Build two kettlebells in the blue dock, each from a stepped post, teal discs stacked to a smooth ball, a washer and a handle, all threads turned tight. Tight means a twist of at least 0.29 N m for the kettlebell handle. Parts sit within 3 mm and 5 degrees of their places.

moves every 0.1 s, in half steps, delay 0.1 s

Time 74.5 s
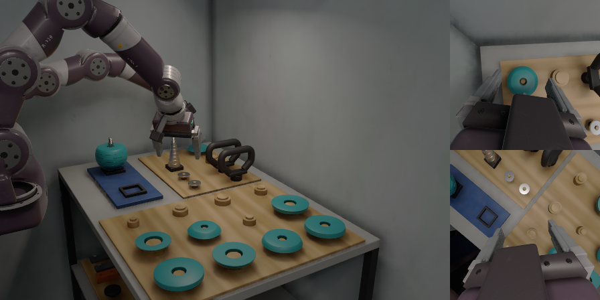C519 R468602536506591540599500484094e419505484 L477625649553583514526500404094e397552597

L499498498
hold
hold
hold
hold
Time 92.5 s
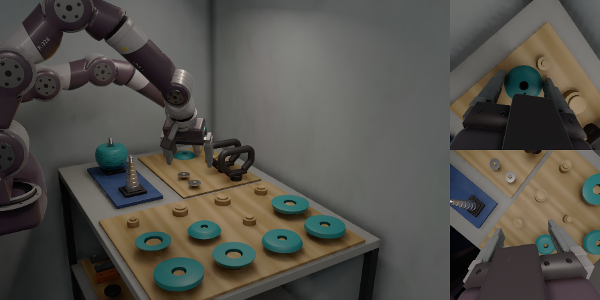C519 R476602521507591540599500483094e423506479 L464638642512591540594502466082e405554587

L496510501
hold
L496510501497500497500
L496510501496500493500
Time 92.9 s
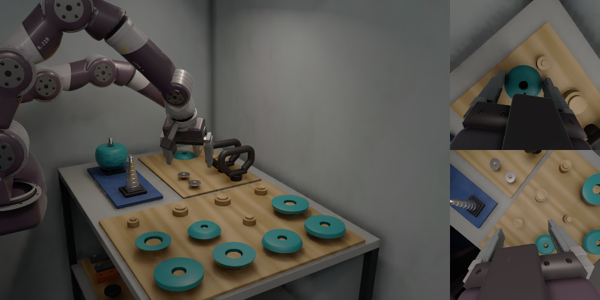C519 R476602521507591540599500483094e423505479 L464638642511591540594503466081e405554586

L495510503496500491500
L493508502494500490500
L493508502495500488500
L495508503494500486500
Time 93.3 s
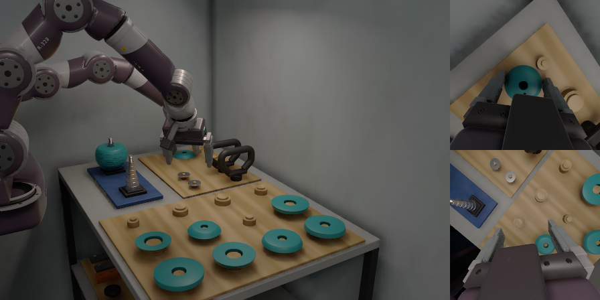C519 R476602521507591540599500483094e423506479 L464638642518591538594496466081e404551588

hold
hold
L496512501
hold
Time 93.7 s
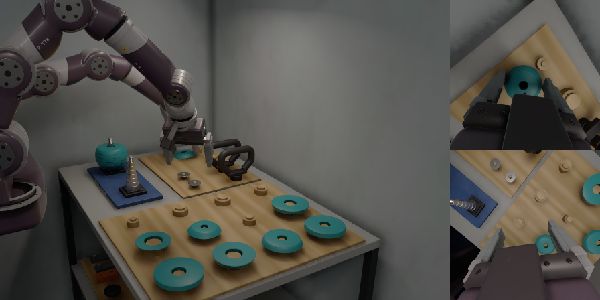C519 R476602521507591540599500483094e423506479 L464637642520591536594493467081e403550588

hold
L498508499496500491500
L501504498492500483500
L506502493491500479500
